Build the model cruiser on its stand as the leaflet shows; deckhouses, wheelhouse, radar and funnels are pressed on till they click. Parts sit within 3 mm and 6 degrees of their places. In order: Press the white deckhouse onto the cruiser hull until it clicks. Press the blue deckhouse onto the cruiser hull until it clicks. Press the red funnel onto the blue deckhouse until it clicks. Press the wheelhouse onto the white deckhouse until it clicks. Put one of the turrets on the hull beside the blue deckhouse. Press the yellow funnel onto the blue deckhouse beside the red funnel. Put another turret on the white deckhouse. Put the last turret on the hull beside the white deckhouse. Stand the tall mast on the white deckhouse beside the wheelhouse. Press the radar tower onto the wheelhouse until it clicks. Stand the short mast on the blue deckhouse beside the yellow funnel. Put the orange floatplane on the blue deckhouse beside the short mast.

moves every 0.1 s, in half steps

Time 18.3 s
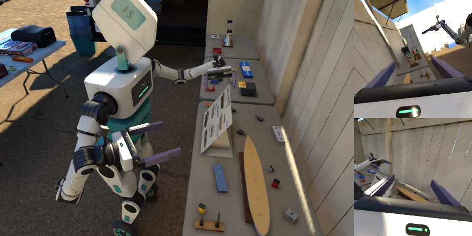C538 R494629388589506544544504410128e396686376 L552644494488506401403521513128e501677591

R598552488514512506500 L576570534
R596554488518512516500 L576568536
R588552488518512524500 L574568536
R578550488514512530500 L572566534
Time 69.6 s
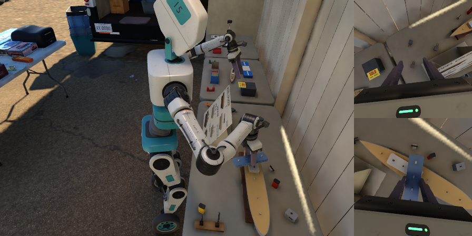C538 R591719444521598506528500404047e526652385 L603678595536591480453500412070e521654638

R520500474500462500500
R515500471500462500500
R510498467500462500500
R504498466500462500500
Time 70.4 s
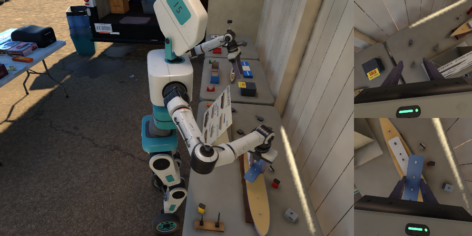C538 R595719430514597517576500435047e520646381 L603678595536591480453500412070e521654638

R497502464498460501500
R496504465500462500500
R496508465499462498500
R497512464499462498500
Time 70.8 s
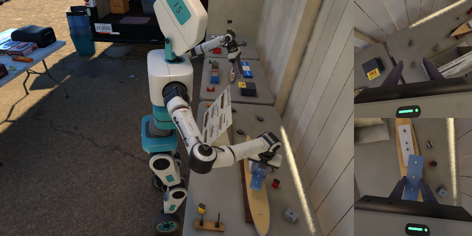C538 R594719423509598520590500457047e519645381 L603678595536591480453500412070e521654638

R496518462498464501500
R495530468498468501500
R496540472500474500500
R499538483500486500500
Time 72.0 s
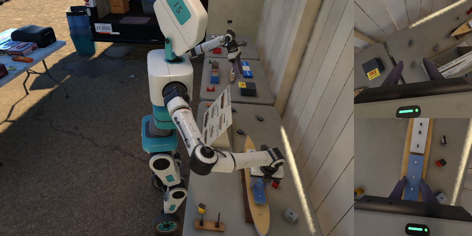C538 R592730414503598521599500487047e520648382 L603678595536591480453500412070e521654638

R498506497
R500506500
R501508502
R500510500
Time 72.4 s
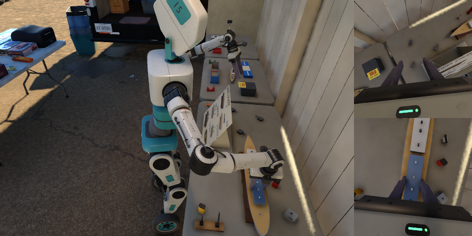C538 R592732414502598521599500486047e519649382 L603678595536591480453500412070e521654638

R500512500
R500512500
R500512500
R499516498
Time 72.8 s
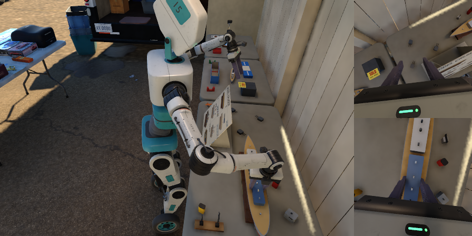C538 R592733414503597522599500486047e520649382 L603678595536591480453500412070e521654638

R499522498
R499526498
R499532498
R499536498
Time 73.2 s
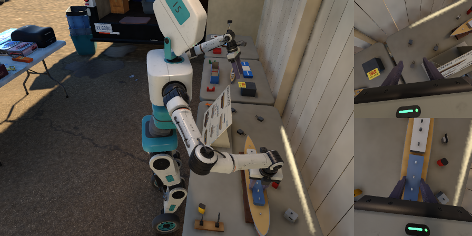C538 R592733414503597522599500486047e520649382 L602678595536591480453500412070e521654638

R500540500
R500544500
R503506498500500500500
R502506499
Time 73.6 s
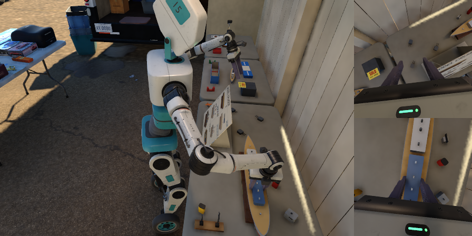C538 R592733414503597522599500486047e520649382 L603678595536591480453500412070e521654638

L503500498
hold
hold
hold
R500502500
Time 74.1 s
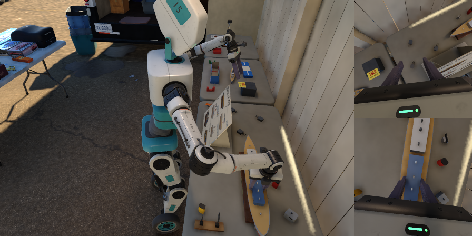C538 R592733414503597522599500486047e520649382 L603678595536591480453500412070e521654638

R500500500
R500498500
hold
hold
R500498500500498500517
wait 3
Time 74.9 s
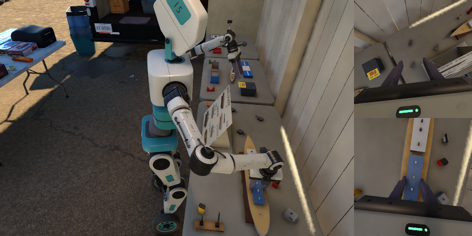C538 R592733414503597522599500486047e519649382 L603678595536591480453500412070e521654638

hold
R500500500
R500494497
R499480496
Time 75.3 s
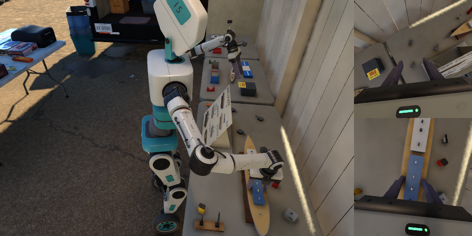C538 R592732413503597522599500487064e519649382 L603678595536591480453500412070e521654638

R501458494500504500500
R505436494500508500500
R510440497500516500500
R517468509503528500500
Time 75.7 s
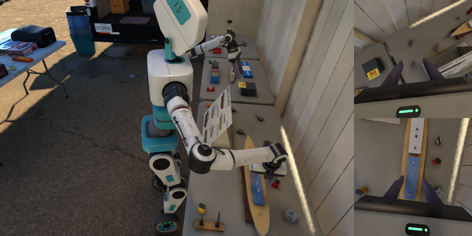C538 R593722412504598522598500482064e518645381 L603678595536591480453500412070e521654638

R522492518504536499500
R522502521503538498500
R519504518503536498500
R519504518503536498500
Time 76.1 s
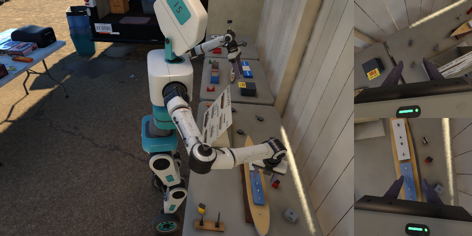C538 R598720416512597522589500454064e518646381 L603678595536591480453500412070e521654638

R519506518503538498500
R518506517503538498500
R518506517503536498497
R518508517503536498500
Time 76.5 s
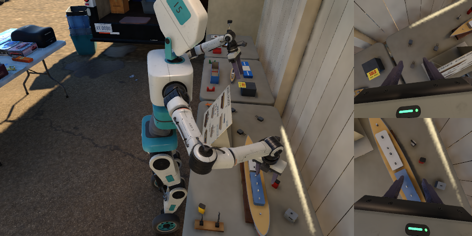C538 R602721420519596520572500431064e519647381 L603678595536591480453500412070e521654638

R518508517503536498496
R518508517502538496500
R518508517502538496496
R517508515502538496500
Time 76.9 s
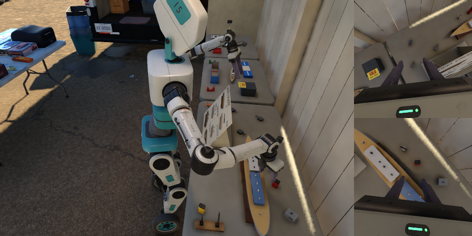C538 R606723424527595515550500413059e521649382 L603678595536591480453500412070e521654638

R518508514502536496500
R518510514500536497500
R518510514500538497500
R517508515502538496500
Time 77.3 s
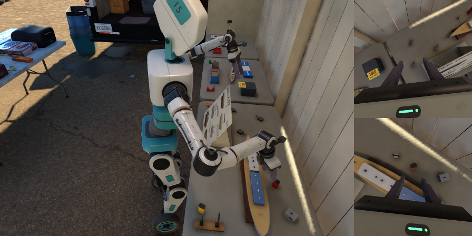C538 R610725427532594507523500403059e524653384 L603678595536591481453500412070e521654638

R515508513502538496496
R515510513500538497500
R517510512499536496495
R516510511499536496500
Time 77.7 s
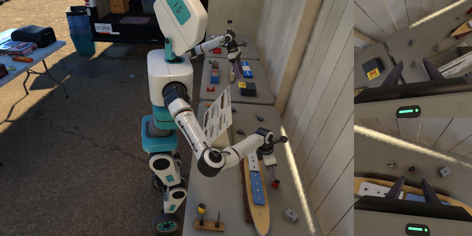C538 R614727430536593498495500400059e528659388 L603678595536591481453500412070e521654638

R514510512499538496500
R514510512499538496500
R514510512498536497500
R514512512499536498500e532522531
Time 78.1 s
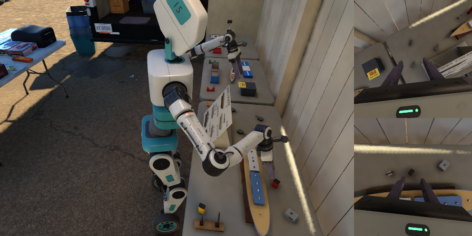C538 R617729432536592487467500406054e534665393 L603678595536591481453500412070e521654638

R516512511500538497500
R515512509499538496500
R512514509498536497500
R515514509498536497500
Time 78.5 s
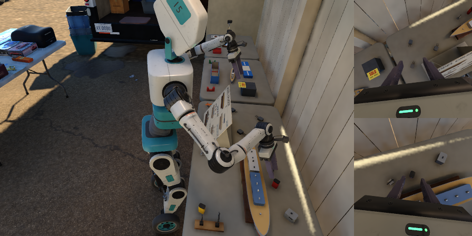C538 R620732435533592476442500419054e541670401 L603678595536591481453500412070e521654638

R516518508498534497500
R515524506498528497500
R514526502499518498500
R510524497499508498500
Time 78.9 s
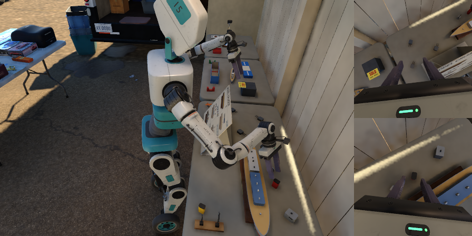C538 R623737436528591469426500433054e546675409 L603678595536591481453500412070e521654638

R506518495
R500508497500500500500
hold
R500500500
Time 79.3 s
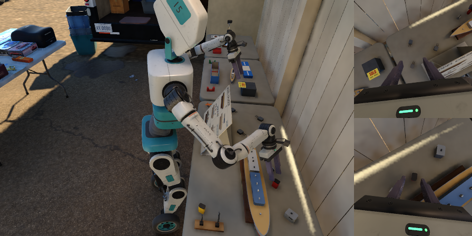C538 R624739435528590468425500434054e546675410 L603678595536591480453500412070e521654638

hold
R501506494500498500491
R501518489
R503534485498496501500
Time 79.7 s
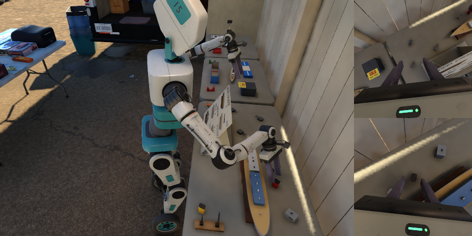C538 R624742433529590468426500433048e545676409 L603678595536591480453500412070e521654638

R509544483
R513542485500496500500
R510532490
R505518494
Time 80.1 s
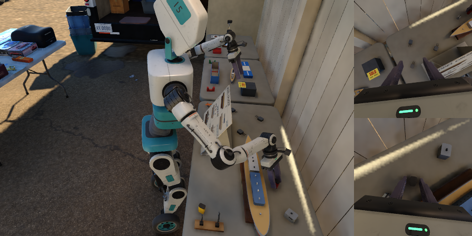C538 R626750430529591469427499431045e545677411 L603678595536591480453500412070e521654638

hold
hold
R500500500500500500465
hold
hold
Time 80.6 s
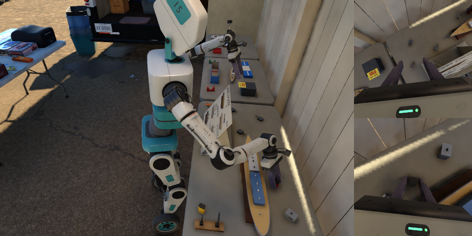C538 R626751430529590469428499431030e545678411 L603678595536591480453500412070e521654638

hold
hold
hold
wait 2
R500486500
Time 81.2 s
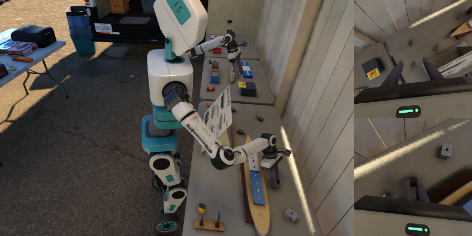C538 R626750430529590469428499431018e545678411 L603678595536591480453500412070e521654638

R500470500500502500500
R500444500502506499500
R497422500500512500500
R496410498500522500500
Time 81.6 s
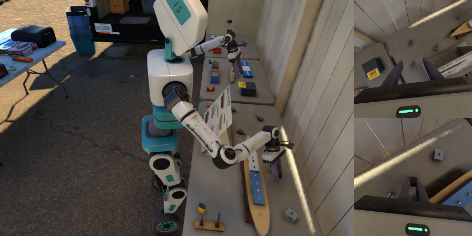C538 R626736430527590467423500436018e546674409 L603678595536591480453500412070e521654638

R493410498500532503500
R489410499500534503500e532458505
R482410496498534501500e532440495
R474412492500536500500e527432489
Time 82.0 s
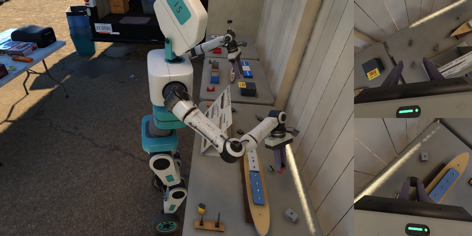C538 R623716430518590461409500458018e552665409 L603678595536591480453500412070e521654638

R465418494500536500500e520430487
R447430493500536500500e507436479
R430448491500536503500e494444472
R417482488500536503500e483458468
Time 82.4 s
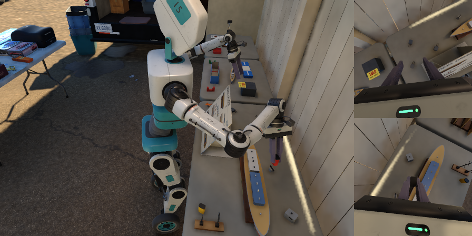C538 R610703428507590457401500484018e553651404 L603678595536591480453500412070e521654638

R415514488501536502500e477468467
R427546491501534502500e476484473
R445568494501532502500e485506487
R466572499501524502500e493518498
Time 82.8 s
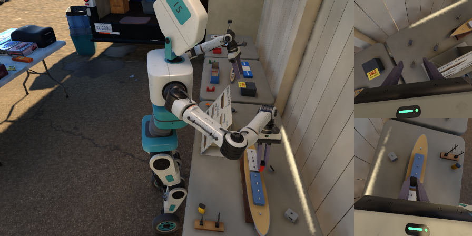C538 R596714426496590457400500509018e549648399 L603678595536591480453500412070e521654638

R483564498501516502500
R494546499500508500500
R498528501
R501512502
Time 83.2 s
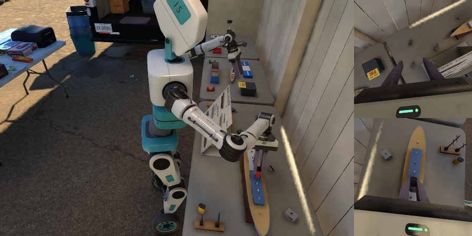C538 R594722426493590457401499514018e549652400 L603678595536591480453500412070e521654638

hold
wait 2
R498502501
R496504505
R496506505
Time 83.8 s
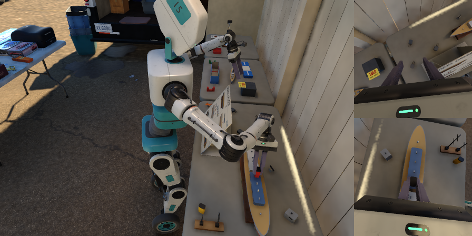C538 R594723426493590458401499514018e549652400 L603678595536591480453500412070e521654638

R498506504
R501506502
R500508500
R500510500
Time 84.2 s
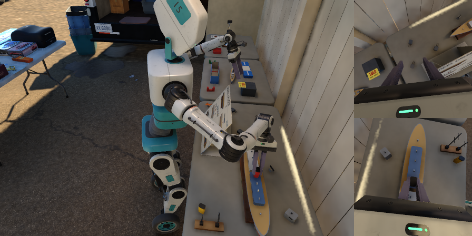C538 R594724427493590458401499514018e549653400 L603678595536591480453500412070e521654638

R500510500
R500510500
R500512500
R500516500
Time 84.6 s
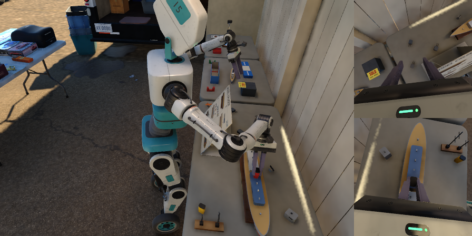C538 R594725427494590457401500514018e549653400 L603678595536591480453500412070e521654638

R499522498503500500500
R499526498
R499530498
R500534500
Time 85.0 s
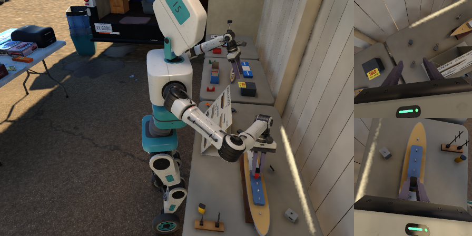C538 R594726427494590457401500514018e549653400 L602678595536591480453500412070e521654638

R500540500
R499544498
R503504498501500502500
R502504499
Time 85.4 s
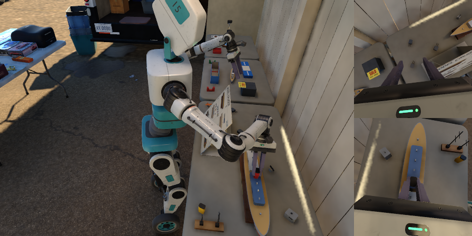C538 R594726427494590457401500514018e549653400 L602678595536591480453500412070e521654639

L503500498
hold
hold
hold
R500502500502498503500
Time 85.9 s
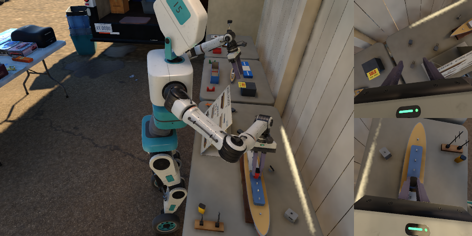C538 R594726427494590457401500514018e549653400 L603678595536591480453500412070e521654638

R500498500
R500498500501500502500
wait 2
R500498500501500502518
hold
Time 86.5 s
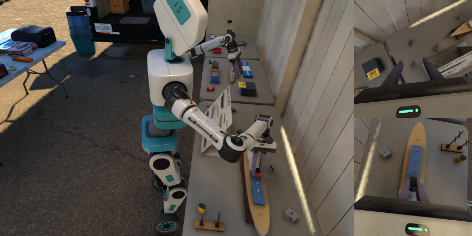C538 R594726427494590458401500514018e549653400 L603678595536591480453500412070e521654638

hold
hold
R498498501
R501488507
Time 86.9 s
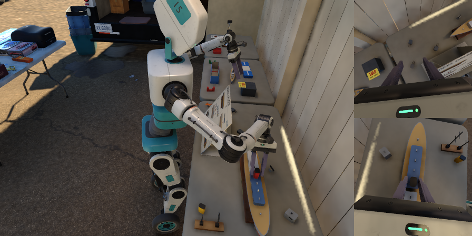C538 R594725427493591458401499514036e549653400 L603678595536591480453500412070e521654638

R503474513
R504450525
R512434531500496500500e521472514
R545450518500486500500e529462521
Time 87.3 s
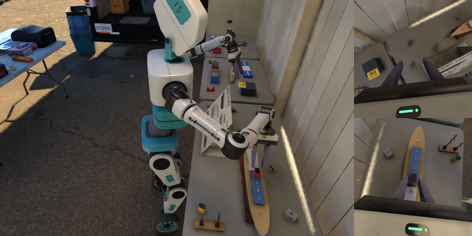C538 R595715432494591458401500513036e552650402 L603678595536591480453500412070e521654638

R574480498501476502505
R588508483501470502500
R586528474500466500514
R579538464499464498500
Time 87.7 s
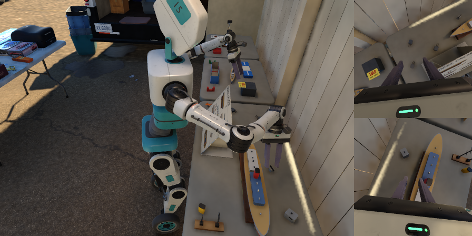C538 R613715429502591458400498492049e556647407 L603678595536591481453500412070e521654638

R570542453500462497511
R556544441502462499500
R539544429502462499510
R521544423500464497500
